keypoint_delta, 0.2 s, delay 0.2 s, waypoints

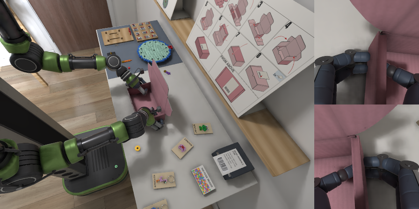R 42 708 338, 61 77 17, 32 -4 -95, 4, tips 0 -18 128, 12 2 127, -12 2 129. L -39 710 549, 61 77 17, 36 -8 -93, 5, tips 0 19 127, 12 -3 128, -12 -4 129. Base. Camera 723, 3 85 53, 100 -3 0

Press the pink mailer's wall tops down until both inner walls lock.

R499508505513491491511490500t500513493i500487490m500488492 L512506485498495534503487525t500489494i500512491m500511493 B500500500
